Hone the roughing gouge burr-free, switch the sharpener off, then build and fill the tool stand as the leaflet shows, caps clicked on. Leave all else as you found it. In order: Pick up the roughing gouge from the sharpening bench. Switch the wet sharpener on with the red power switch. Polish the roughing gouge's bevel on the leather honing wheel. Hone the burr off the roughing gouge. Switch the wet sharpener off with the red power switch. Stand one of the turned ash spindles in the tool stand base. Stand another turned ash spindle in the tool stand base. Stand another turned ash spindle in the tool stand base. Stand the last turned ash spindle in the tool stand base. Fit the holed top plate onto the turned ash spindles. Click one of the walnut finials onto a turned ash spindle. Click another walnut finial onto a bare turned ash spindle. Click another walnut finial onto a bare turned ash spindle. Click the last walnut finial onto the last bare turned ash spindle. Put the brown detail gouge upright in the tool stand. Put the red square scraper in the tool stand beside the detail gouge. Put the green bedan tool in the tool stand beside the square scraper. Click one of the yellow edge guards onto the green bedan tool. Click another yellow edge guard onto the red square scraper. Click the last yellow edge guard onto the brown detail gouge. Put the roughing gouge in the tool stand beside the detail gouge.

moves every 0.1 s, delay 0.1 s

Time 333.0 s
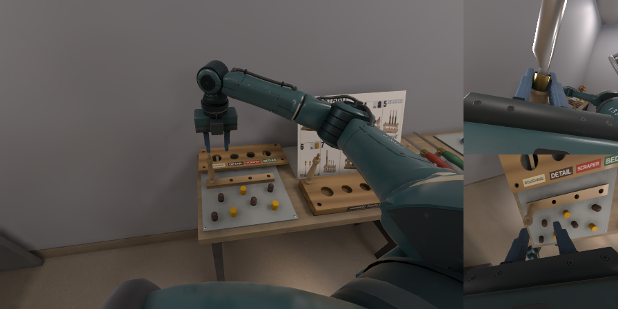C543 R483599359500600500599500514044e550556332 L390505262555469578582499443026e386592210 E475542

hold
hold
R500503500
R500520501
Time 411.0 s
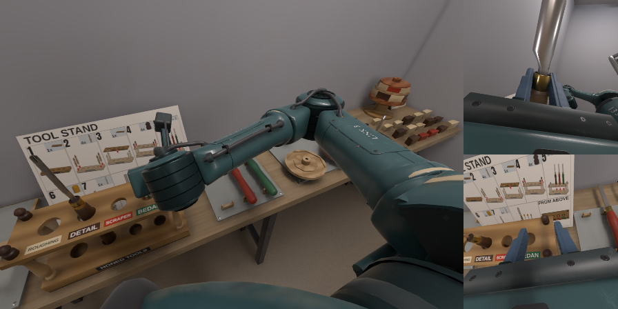C543 R464581326461566564587504550046e551549333 L390505262555469578582499442026e386593210 E475542

R538499526485501493500
R532507528485501493500
R525517529484500493500
R519524530483500493500
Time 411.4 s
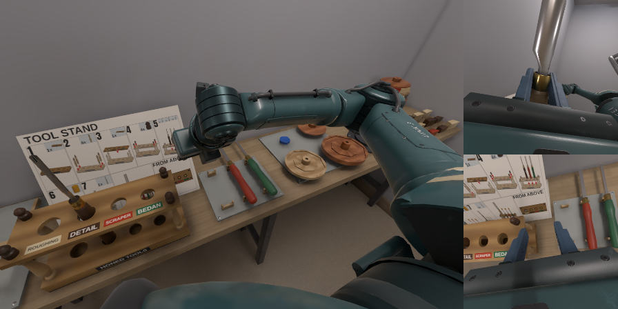C543 R479582339469583546587506548046e570548330 L390505262555469578582499442026e386592210 E475542

R515527530484500493500
R514528530484500493500
R514529529483500492500
R514529529484500492500
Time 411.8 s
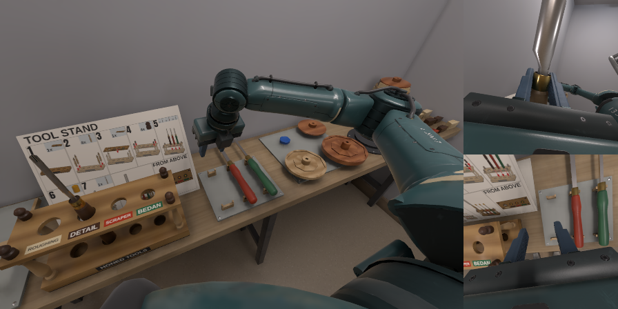C543 R486594352479595523588509546046e571551329 L390505262555469578582499443026e386592210 E475542

R515528529484500493500e485503504
R515527530484500493500
R514526530484500493500
R514527529484500492500
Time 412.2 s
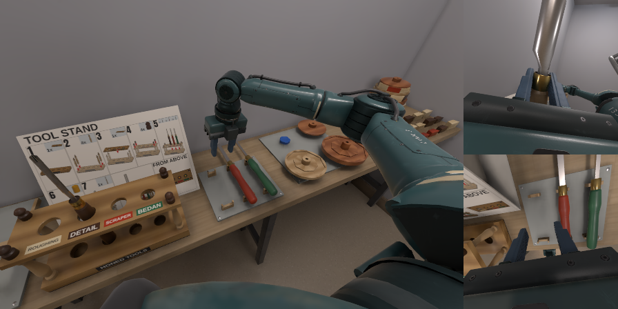C543 R493607365490599497589510544046e562553331 L390505262555469578582499443026e386592210 E475542

R512522525487500493500
R510517519490500495500
R509515517492500496500
R508513515493500496500
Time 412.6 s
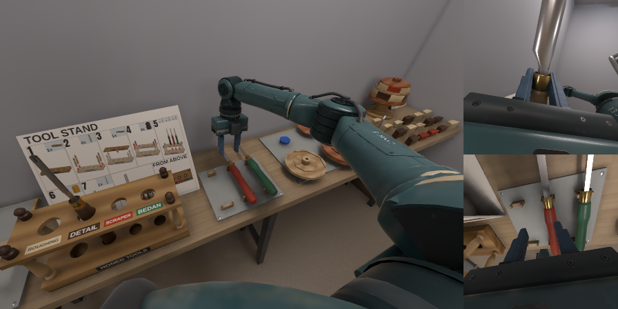C543 R497616375499597477590511542046e546555332 L390505262554469578582499443026e386592210 E475542

R504507508
hold
hold
R501500501500501499500
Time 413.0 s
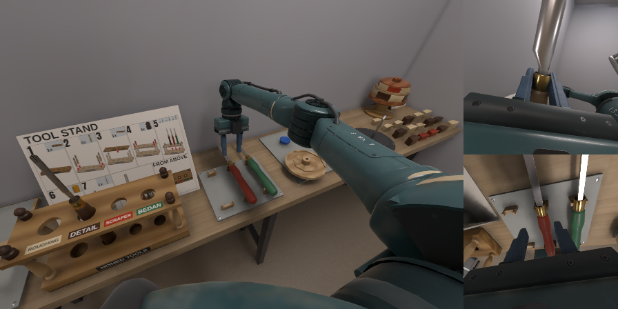C543 R499619378501596472590511542046e540556332 L390505262555469578582499442026e386592210 E475542

hold
hold
R502515495501500500500
R504530491
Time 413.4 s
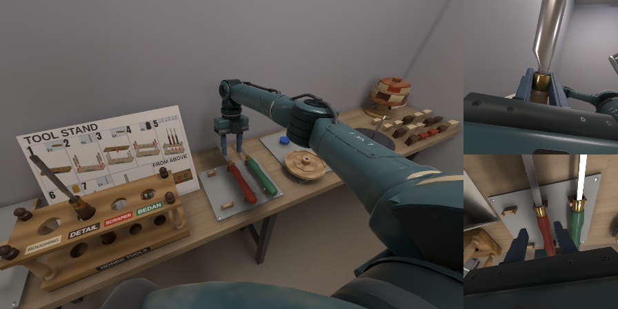C543 R499619378502596472591510541046e540557331 L390505262555469578582499442026e386592210 E475542

R504531492
R502523494
R500520494
R500518495
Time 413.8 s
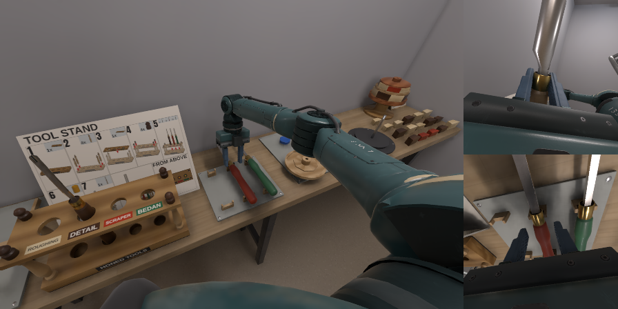C543 R500632374502596472591510541046e543563330 L390505262555469578582499442026e386592210 E475542

R500511497
R500503499
hold
R500500500500500500460
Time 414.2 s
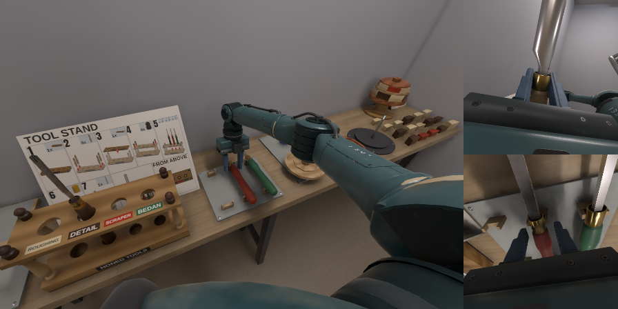C543 R500636373502596473591510541046e543564330 L390505262555469578582499442026e386592210 E475542

R500500500500500500460
R500500500500500501460
R501500500500500501464
R501500500500500500500
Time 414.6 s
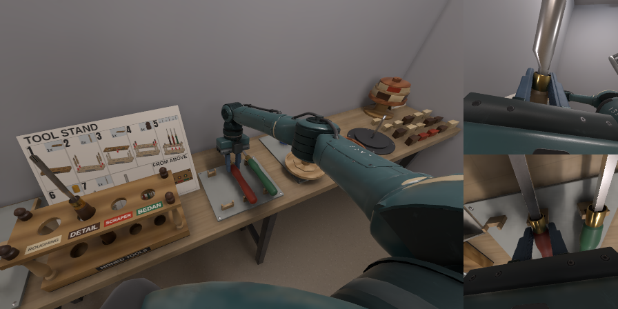C543 R500636373501596473590511541027e543565330 L390505262555469578582499442026e386592210 E475542

hold
R500498500
R500486500
R500472499e513485504
R500464493503500501500
